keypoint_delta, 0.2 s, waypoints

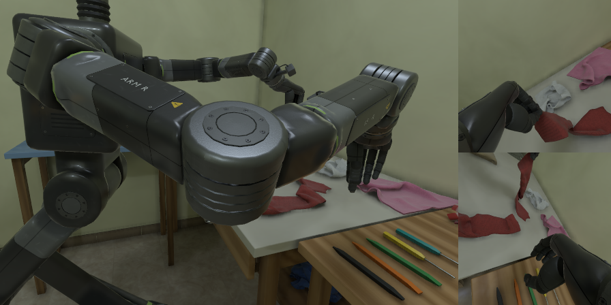R 273 197 520, 0 100 0, 42 0 91, 37, tips 15 21 124, 21 73 125, 4 73 125, -12 73 122, -28 75 109. L 236 104 910, 20 97 12, -83 24 -50, 0, tips 13 -43 121, 21 -46 124, 2 -47 126, -13 -47 122, -27 -49 109. Base. Camera 1139, 1 26 96, 100 -4 0

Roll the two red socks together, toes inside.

R500500500498501496502501504t500500500i500500500m500499500r500499500l500500500 L486518513496500499496501499t506477488i498516492m503509495r500500500l500500500 B500500500
